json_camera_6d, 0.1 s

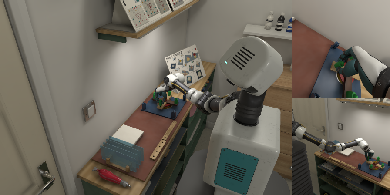R 98 26 1572, 0 84 54, -83 -30 47, 17, tips 15 30 125, 23 63 126, 6 62 126, -10 43 56, -22 42 51. Base. Camera 970, -1 -84 -54
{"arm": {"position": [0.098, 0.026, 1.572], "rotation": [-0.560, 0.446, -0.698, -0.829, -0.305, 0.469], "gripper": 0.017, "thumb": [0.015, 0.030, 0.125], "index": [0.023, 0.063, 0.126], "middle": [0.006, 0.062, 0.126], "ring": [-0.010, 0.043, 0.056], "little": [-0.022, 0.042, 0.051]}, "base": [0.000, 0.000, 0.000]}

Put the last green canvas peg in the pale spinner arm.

{"arm": {"position": [0.099, 0.032, 1.576], "rotation": [-0.560, 0.447, -0.698, -0.829, -0.304, 0.470], "gripper": 0.002, "thumb": [0.016, 0.041, 0.122], "index": [0.023, 0.057, 0.123], "middle": [0.006, 0.056, 0.124], "ring": [-0.010, 0.042, 0.056], "little": [-0.021, 0.041, 0.052]}, "base": [0.000, 0.000, 0.000]}
